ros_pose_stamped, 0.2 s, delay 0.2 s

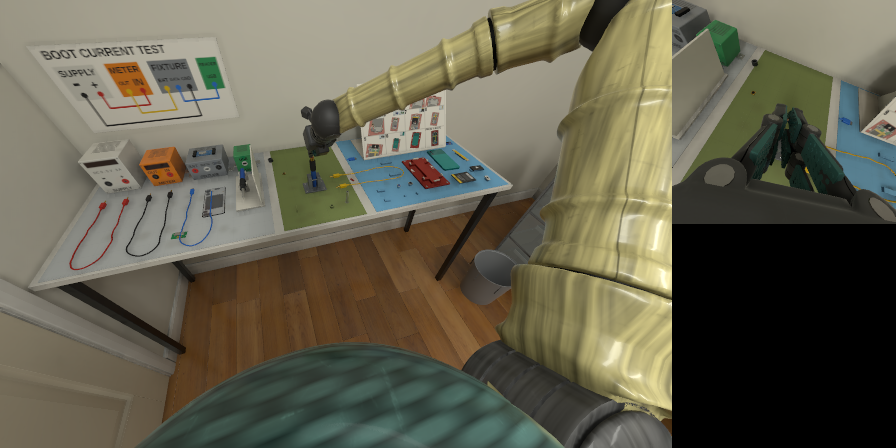R 831 -171 974, 72 5 -69, 6 -100 0, 6. Base. Camera 126 -25 1371, 65 -21 -73, -31 -95 0
pose: {position: {x: 0.8308, y: -0.1714, z: 0.9744}, orientation: {x: -0.918, y: -0.028, z: -0.394, w: 0.014}}
gripper: {position: 0.0059}
base: {forward: 0.0000, left: 0.0000, turn_left: 0.000}

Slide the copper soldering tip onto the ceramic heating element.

pose: {position: {x: 0.8308, y: -0.1714, z: 0.9741}, orientation: {x: -0.919, y: -0.026, z: -0.394, w: 0.009}}
gripper: {position: 0.0320}
base: {forward: -0.0001, left: 0.0000, turn_left: 0.000}
